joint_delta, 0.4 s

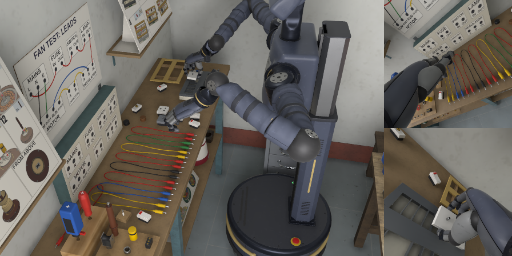R joints 95 67 -114 131 34 -69 84, 476 -270 869, 8 -8 -99, 99 -9 9, 26, tips 15 18 124, 14 73 126, 6 45 63, -10 42 56, -22 41 51. L joints 72 103 -46 131 91 -75 33, 380 389 1069, 0 0 -100, -100 0 0, 0, tips 64 -96 80, 23 -80 105, 5 -84 111, -13 -78 106, -31 -69 91. Torso joints 638. Base. Camera 155 1460 1947, 15 -77 -63, -99 -16 -3

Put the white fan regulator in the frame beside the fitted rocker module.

R494529495511485511488485t501513498i502488497m500500500r500501500l500500500 L500500500501500500500500t501500499i500499501m500500500r500500500
